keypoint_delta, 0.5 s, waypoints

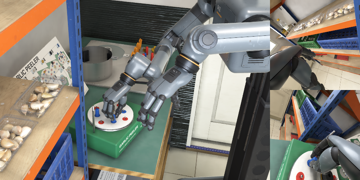R -53 838 1115, -8 99 -6, -78 -10 -62, 5, tips 17 36 123, 25 58 124, 6 56 124, -14 43 56. L 87 573 783, 0 100 1, 81 -1 59, 96, tips 17 13 122, 29 -106 123, 6 -107 125, -18 -107 121. Base. Camera 958, 2 54 84, 100 -3 0

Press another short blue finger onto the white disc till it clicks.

R499512500498500497505501503t505533484i499482492m500486493r500500500 L499500500501500500501501500 B500500500
